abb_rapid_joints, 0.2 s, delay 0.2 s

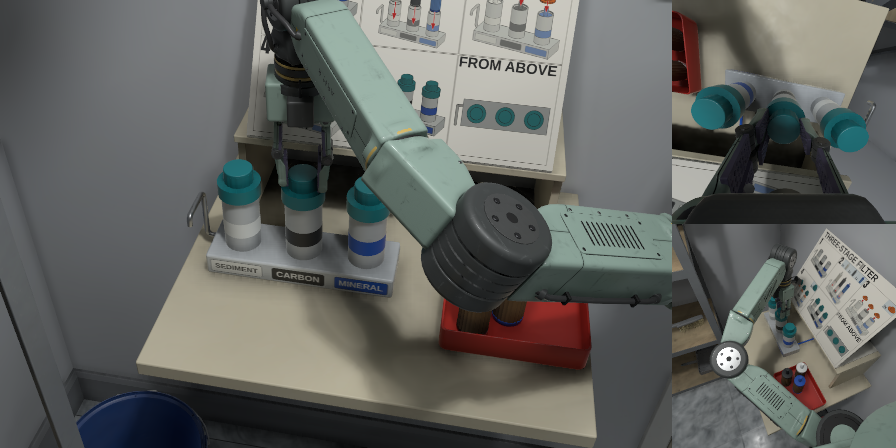R joints -51 109 73 86 72 107 26, 745 39 171, 0 0 -100, 93 38 0, 38. Torso joints 558. Base. Camera 398 799 791, 28 -71 -65, -93 -38 1
MoveAbsJ [-50.5,108.6,73.3,86.3,71.5,107.0,26.3], vmax, fine, tool0;
g_MoveTo 38.1;
Set_torso [558.0];
Set_base [0.0,0.0,0.0];

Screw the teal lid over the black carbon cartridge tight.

MoveAbsJ [-50.3,107.8,72.6,86.3,72.4,107.7,78.4], vmax, fine, tool0;
g_MoveTo 0.8;
Set_base [-0.2,0.0,0.0];
